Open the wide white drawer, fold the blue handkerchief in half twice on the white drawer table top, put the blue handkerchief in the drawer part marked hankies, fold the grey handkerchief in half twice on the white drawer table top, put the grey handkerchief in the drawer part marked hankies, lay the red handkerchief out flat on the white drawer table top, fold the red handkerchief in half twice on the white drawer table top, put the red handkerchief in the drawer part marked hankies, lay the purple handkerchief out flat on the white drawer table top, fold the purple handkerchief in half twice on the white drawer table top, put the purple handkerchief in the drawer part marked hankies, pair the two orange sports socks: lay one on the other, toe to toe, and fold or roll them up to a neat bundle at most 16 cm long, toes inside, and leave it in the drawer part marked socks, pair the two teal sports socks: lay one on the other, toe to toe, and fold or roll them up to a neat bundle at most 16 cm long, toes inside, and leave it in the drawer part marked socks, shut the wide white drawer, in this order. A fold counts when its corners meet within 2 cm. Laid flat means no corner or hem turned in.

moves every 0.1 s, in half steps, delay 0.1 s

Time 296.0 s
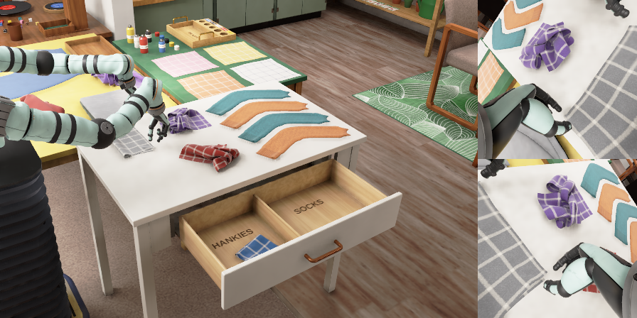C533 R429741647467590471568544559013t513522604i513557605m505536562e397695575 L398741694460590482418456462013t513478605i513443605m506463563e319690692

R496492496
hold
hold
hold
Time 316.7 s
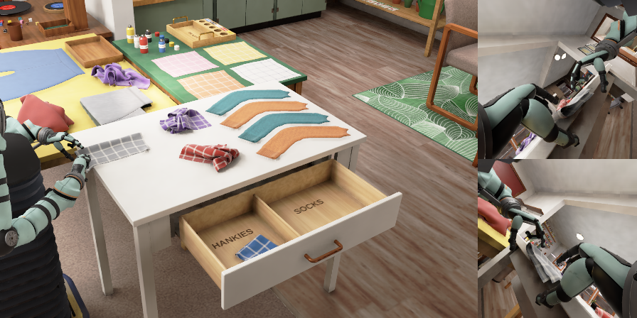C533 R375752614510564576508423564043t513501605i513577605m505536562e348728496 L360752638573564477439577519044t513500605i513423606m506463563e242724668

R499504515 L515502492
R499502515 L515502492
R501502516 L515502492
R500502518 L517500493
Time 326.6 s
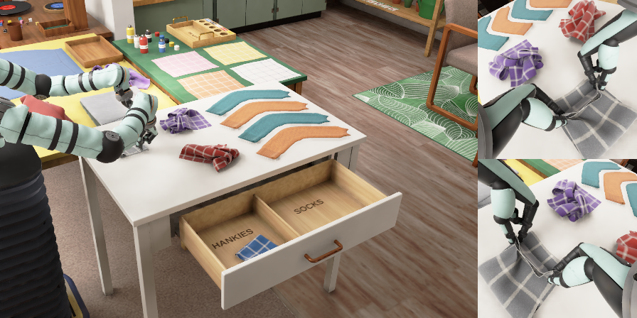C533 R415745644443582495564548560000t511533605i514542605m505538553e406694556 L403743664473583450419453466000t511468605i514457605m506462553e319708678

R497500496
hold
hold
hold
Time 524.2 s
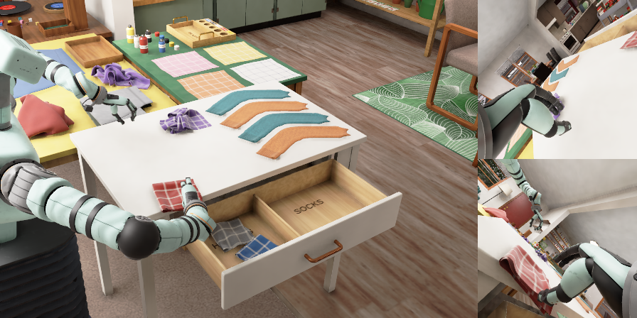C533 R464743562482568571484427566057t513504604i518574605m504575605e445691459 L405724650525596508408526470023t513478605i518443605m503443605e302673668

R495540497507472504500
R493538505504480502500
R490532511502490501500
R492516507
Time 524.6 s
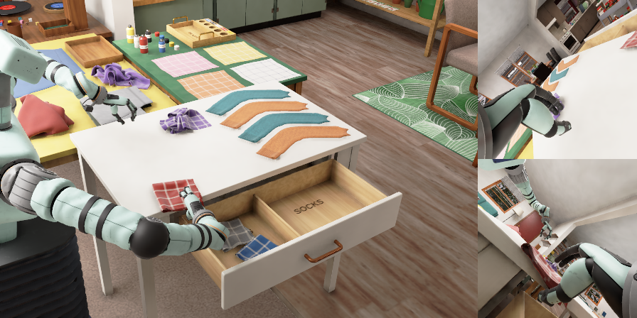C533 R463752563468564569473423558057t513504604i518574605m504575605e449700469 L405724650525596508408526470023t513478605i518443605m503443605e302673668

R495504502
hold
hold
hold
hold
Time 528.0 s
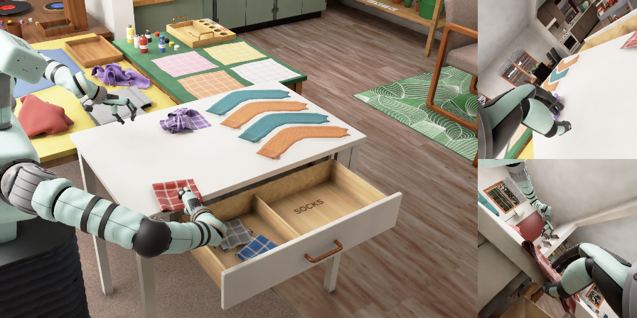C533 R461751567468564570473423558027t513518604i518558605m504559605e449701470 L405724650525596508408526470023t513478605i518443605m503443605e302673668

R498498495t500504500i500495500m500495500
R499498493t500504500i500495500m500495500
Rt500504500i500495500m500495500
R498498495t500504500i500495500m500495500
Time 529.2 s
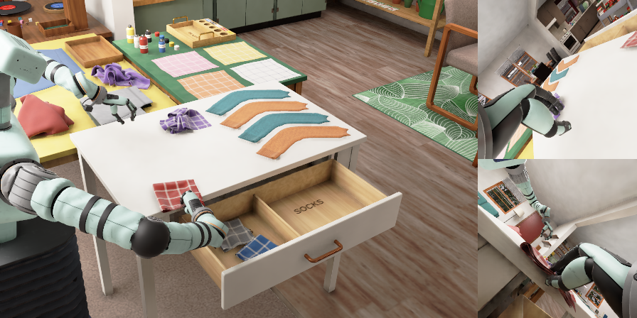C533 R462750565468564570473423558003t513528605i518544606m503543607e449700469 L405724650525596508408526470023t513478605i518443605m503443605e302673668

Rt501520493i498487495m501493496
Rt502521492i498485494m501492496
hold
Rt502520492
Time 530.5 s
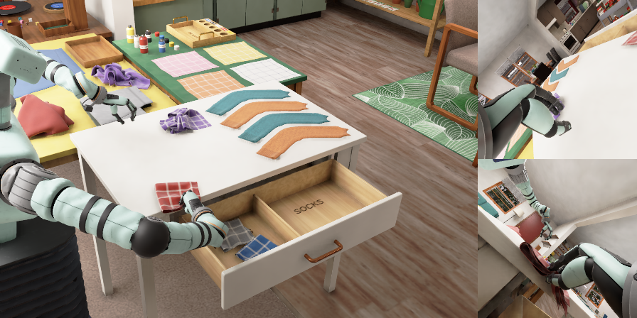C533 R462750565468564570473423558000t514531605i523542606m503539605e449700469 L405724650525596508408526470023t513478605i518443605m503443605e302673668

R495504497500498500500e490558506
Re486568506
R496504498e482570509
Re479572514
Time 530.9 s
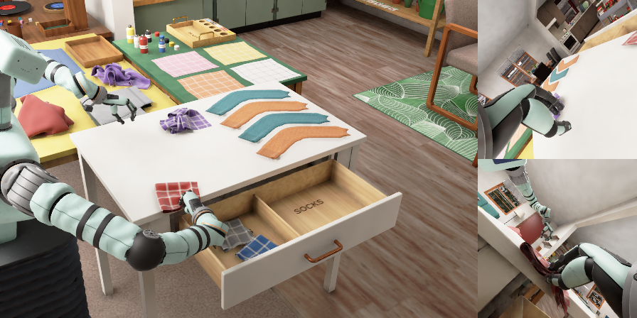C533 R462750565467564569472423558000t514531605i523542606m503539605e446707466 L405724650525596508408526470023t513478605i518443605m503443605e302673668

Re479574519
Re477574524
Re476572530
Re475570537
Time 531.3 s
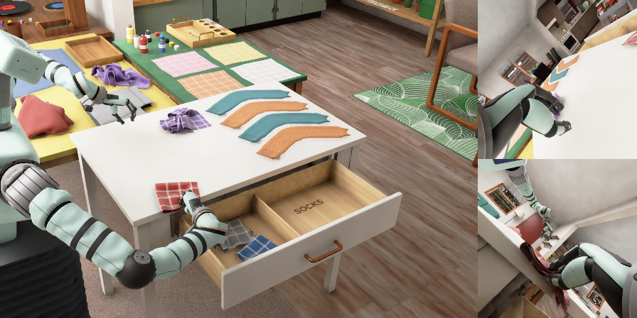C533 R462750565467564569472423558000t514531605i523542606m503539605e440721465 L405724650525596508408526470023t513478605i518443605m503443605e302673668

Re474570543
Re473568549
Re471562557
Re473556563
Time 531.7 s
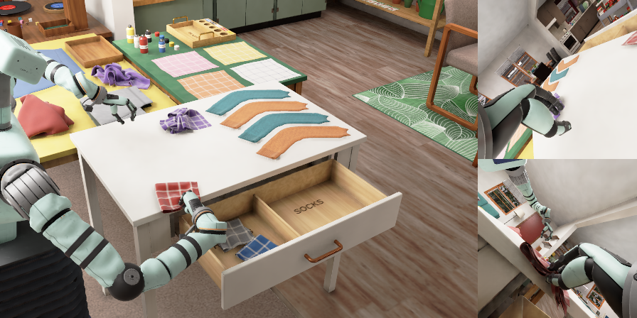C533 R462750565467564570472423558000t514531605i523542606m503539605e433735468 L405724650525596508408526470023t513478605i518443605m503443605e302673668

Re475550568
R497498496496502498500e483536561
R498484495495502497500e499510538
R501470489491504496500e516488513
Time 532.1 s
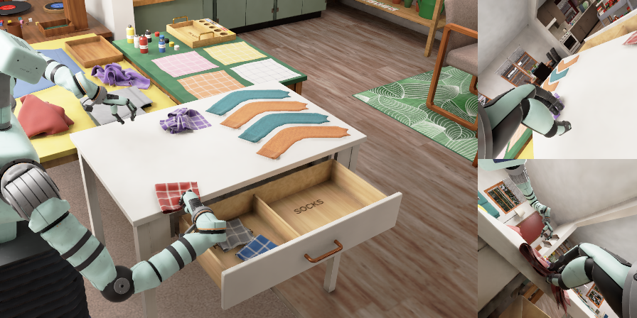C533 R462749565468565569473424559000t514532605i523541605m503539605e425746477 L405724651525596508408526470023t513478605i518443605m503443605e302673668

R503456481487504494500e526476497
R504450478486508493500e526474493
R510452476483518494500e520478487
R513458473482524496500
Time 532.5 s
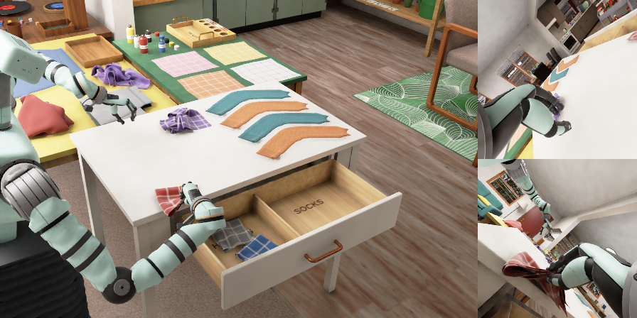C533 R464740561475573563473432568000t514532605i523541605m503539605e427744473 L405724650525596508408526470023t513478605i518443605m503443605e302673668

R519462471484526496500
R523466471484526496500i494489495
R525476472484526496500
R527484473486526497500
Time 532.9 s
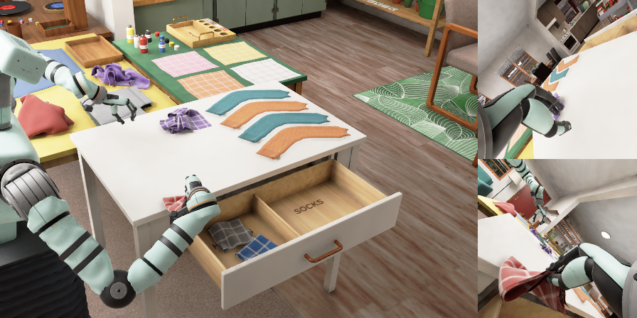C533 R469732555490582556486443581000t514532605i523541605m503539605e428739466 L405724650525596508408526470023t513478605i518443605m503443605e302673668

R524494474485526499500
R523500476485528499500
R525502477486528502500
R524502479485528504500
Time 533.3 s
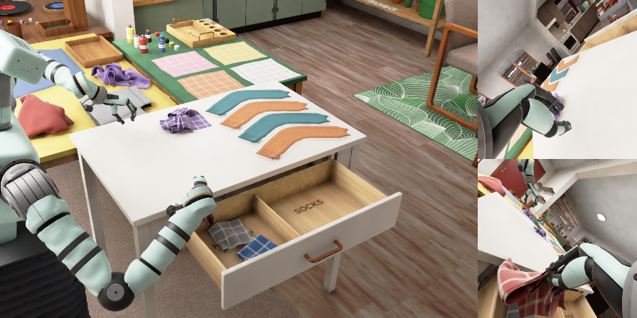C533 R476731549501588547503453588000t514532605i523541605m503539605e428736461 L405724650525596508408526470023t513478605i518443605m503443605e302673668

R526502479485528504500
R526504479486528502500
R523504480484528501500
R522504482484528501500
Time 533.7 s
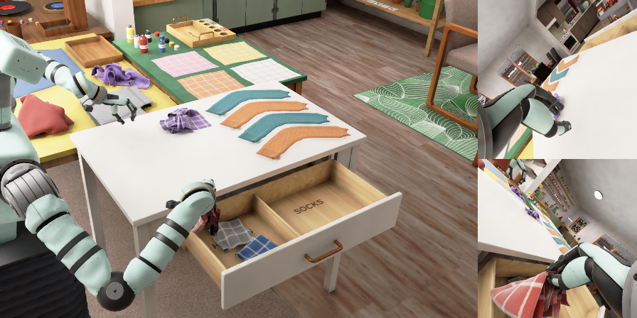C533 R482732544507593536524464590000t514532605i523541605m503539605e429732458 L405724650525596508408526470023t513478605i518443605m503443605e302673668

R522504482486528502500
R522506482485528504500
R521508484486526506500
R519508485487526509500
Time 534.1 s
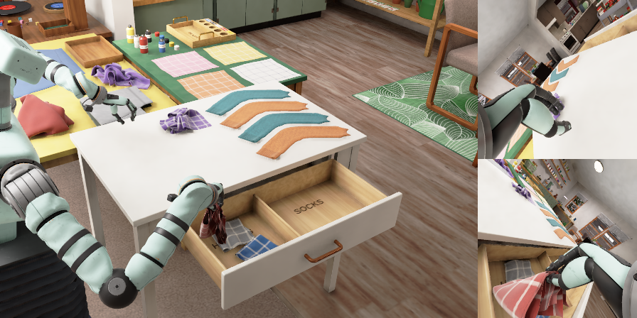C533 R489733540510597521545477586000t514532605i523541605m503539605e432727456 L405724650525596508408526470023t513478605i518443605m503443605e302673668

R518510487486528511500
R519512485486528511500
R518514487487526512500
R518516487487526512500
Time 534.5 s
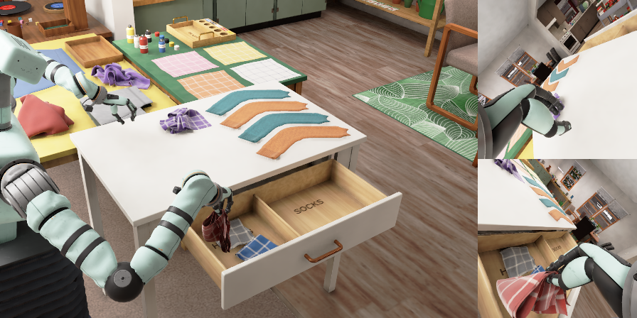C533 R493736537505599509564490577000t514532605i523541605m503539605e436722457 L405724650525596508408526470023t513478605i518443605m503443605e302673668

R518518487486526511500
R515520487486526511500
R514522489487526512500
R513520491488524510500e523500543
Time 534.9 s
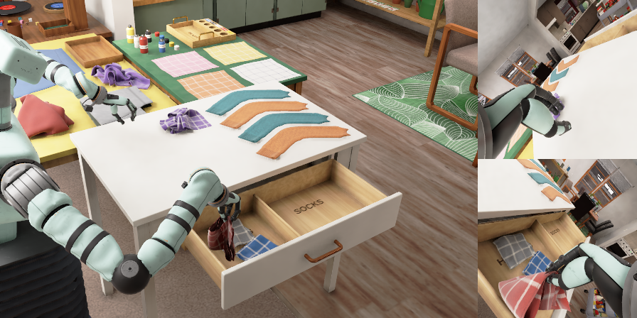C533 R497740535497600499576502565000t514532605i523541605m503539605e438719459 L405724650525596508408526470023t513478605i518443605m503443605e302673668

R508516493492518507500e519506543
R503510495496512504500e514508538
R499504497497506501500e511506532
Re511506528
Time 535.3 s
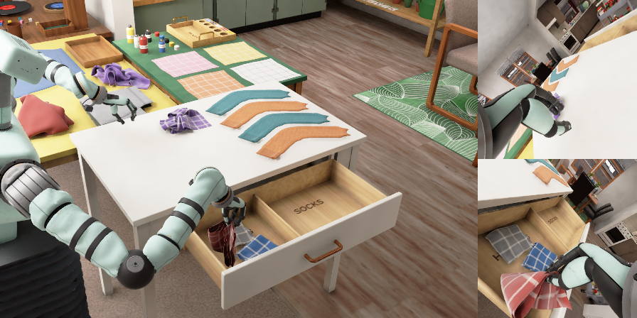C533 R499743534492599494583510555000t514532605i523541605m503539605e440719463 L405724650525596508408526470023t513478605i518443605m503443605e302673668

R497500496
hold
hold
hold
hold
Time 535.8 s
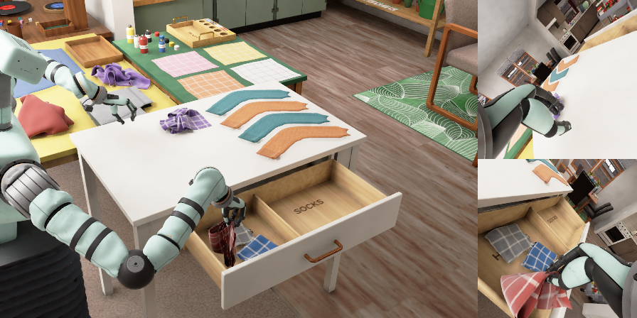C533 R499743533492600494583510554000t514532605i523541605m503539605e440719463 L405724650525596508408526470023t513478605i518443605m503443605e302673668

hold
hold
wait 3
R494506495498500504500
R488514492496500507500
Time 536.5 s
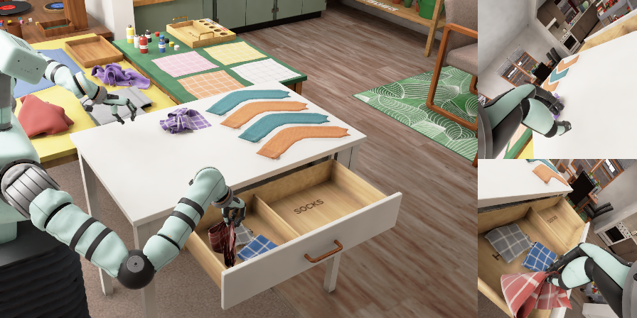C533 R499743533492599494583510554000t514532605i523541605m503539605e440719463 L405724650525596508408526470023t513478605i518443605m503443605e302673668

R487522491496502509500
R487526491496502509500
R490530493496500509500
R496534496496500509500
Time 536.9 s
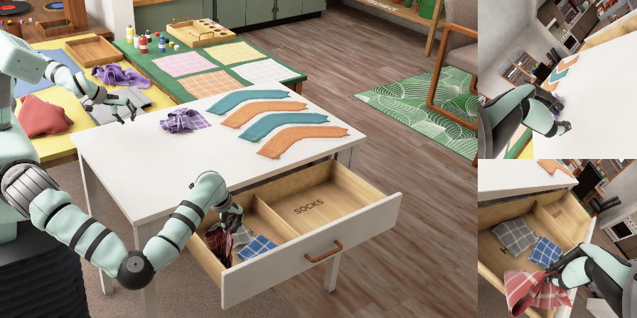C533 R496748532485598490583518553000t514532605i523541605m503539605e440719463 L405724650525596508408526470023t513478605i518443605m503443605e302673668

R498532499494500508500
R501530503495500506500
R508520506497500505500
R513512509498500504500
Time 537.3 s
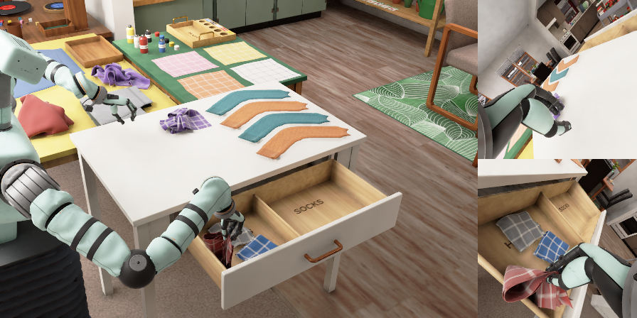C533 R497755532479597486581525553000t514532605i523541605m503539605e441721466 L405724650525596508408526470023t513478605i518443605m503443605e302673668

R521506512498500504500
R527506518
R527506518499500502500
R524508514
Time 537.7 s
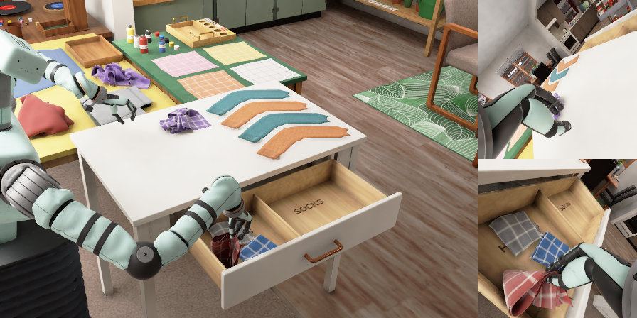C533 R503757536476596485580528552000t514532605i523541605m503539605e444720472 L405724650525596508408526470023t513478605i518443605m503443605e302673668

R521510512498502499500
R518512513
R514510512500500500500
R511506505
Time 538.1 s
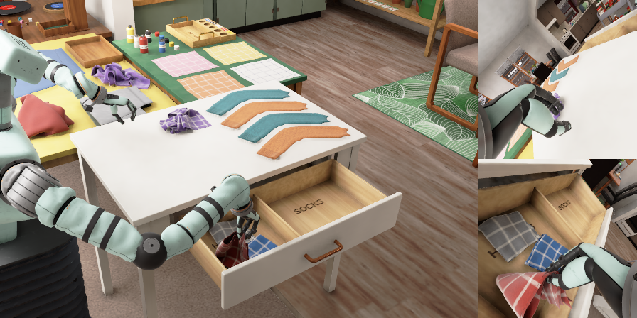C533 R508759539475596484580530552000t514532605i523541605m503539605e446719480 L405724650525596508408526470023t513478605i518443605m503443605e302673668

R502504501
hold
hold
R497500496
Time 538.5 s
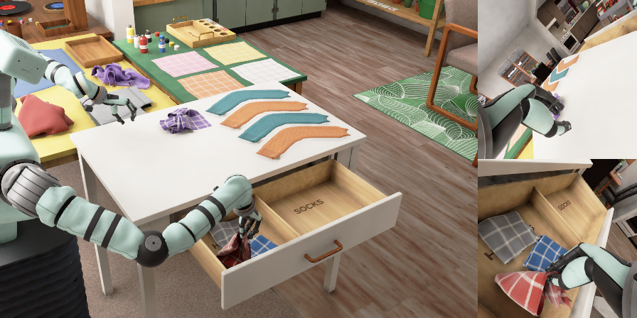C533 R509760540475596484580529552000t514532605i523541605m503539605e446719481 L405724650525596508408526470023t513478605i518443605m503443605e302673668

hold
hold
hold
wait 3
R502500501
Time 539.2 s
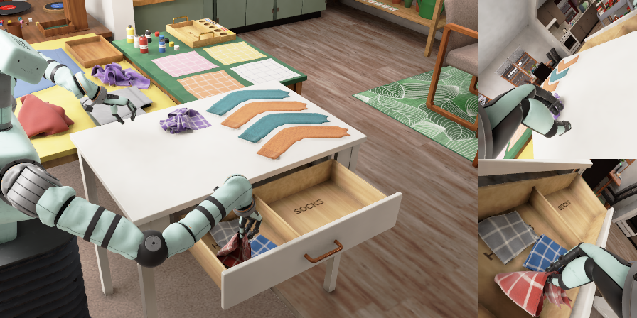C533 R509760540475596484580529552000t514532605i523541605m503539605e446719481 L405724650525596508408526470023t513478605i518443605m503443605e302673668

R508502506500502500500
R513504511501504498500
R515506514502504496500
R517506515502504496500e511486559
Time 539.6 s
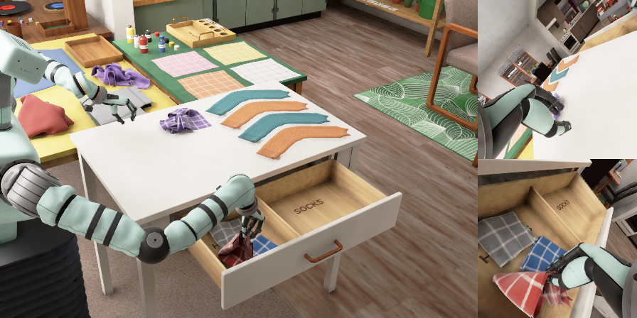C533 R512761542475596485581529551000t514532605i523541605m503539605e447719486 L405724650525596508408526470023t513478605i518443605m503443605e302673668

R516508513502504496500e512484557
R514510512504506496500e507490557
R513514511504506496500e504498560
R513514511503506495500
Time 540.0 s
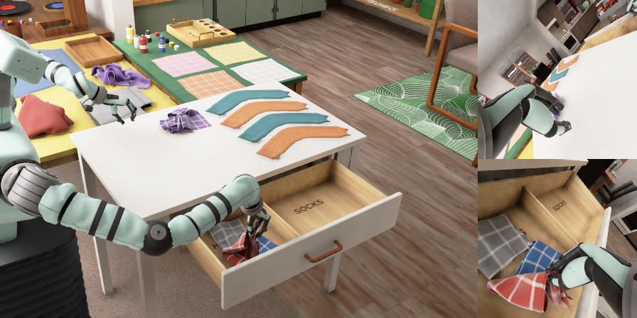C533 R516762545477596487583527549000t514532605i523541605m503539605e448717489 L405724650525596508408526470023t513478605i518443605m503443605e302673668

R511518510503506495500
R511518510504506493500
R509520509504504493500
R506520505504502493500t501519493
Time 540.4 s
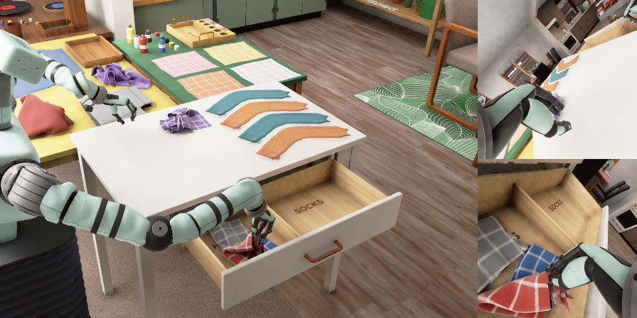C533 R520767549480597490586522545000t514532605i523541605m503539605e448719495 L405724651525596508408526470023t513478605i518443605m503443605e302673668

R504520506504502493500e503490548
R501516503503502495500
R500508500502502496500
hold
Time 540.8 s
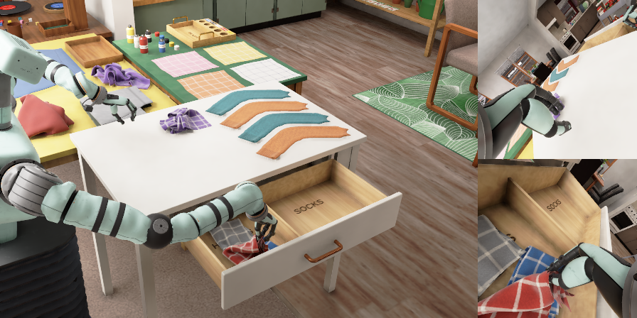C533 R522771550483598491587519545000t513532605i523541605m503539605e448719497 L405724650525596508408526470023t513478605i518443605m503443605e302673668

R493500496
hold
hold
hold
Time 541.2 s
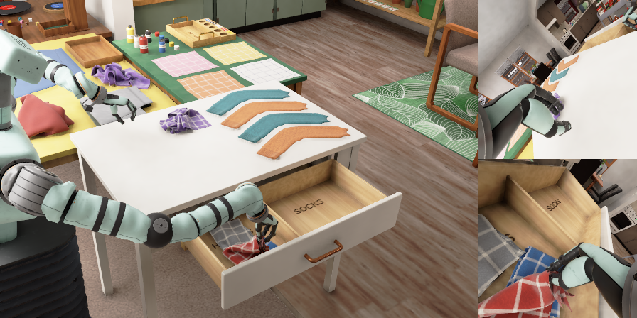C533 R523772551484598492588518545000t513532605i523541605m503539605e448719498 L405724650525596508408526470023t513478605i518443605m503443605e302673668

R491496500503502499500
R489496504504502500500
R487496509506504501500
R485498513507504504500
R485498513509504504500
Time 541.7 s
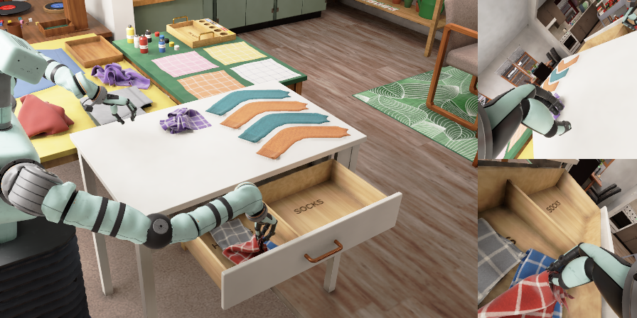C533 R522772552483598494588518544000t513532605i523541605m503539605e447720498 L405724650525596508408526470023t513478605i518443605m503443605e302673668

R487498513509504504500
R486500511507504504500e496496554
R486502511505504503500e495498555
R485506513505504503500e495496555
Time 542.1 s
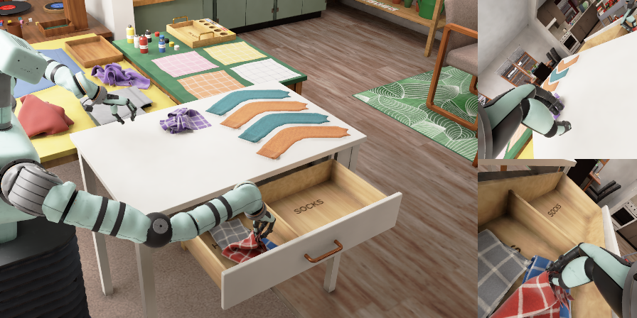C533 R520772556480598500589518542000t513532605i523541605m503539605e447721500 L405724650525596508408526470023t513478605i518443605m503443605e302673668

R486506511505504503500
R486506506505502503500
R487504503504502502500
hold
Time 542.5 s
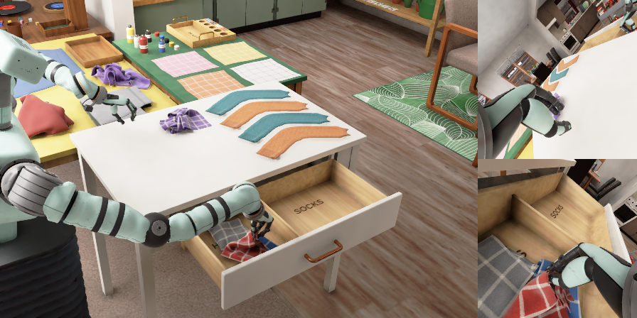C533 R519774560477597504589519541000t513532605i523541605m503539605e445723502 L405724651525596508408526470023t513478605i518443605m503443605e302673668

R493496496
hold
hold
R495500497504498497500
R498504499504496493500
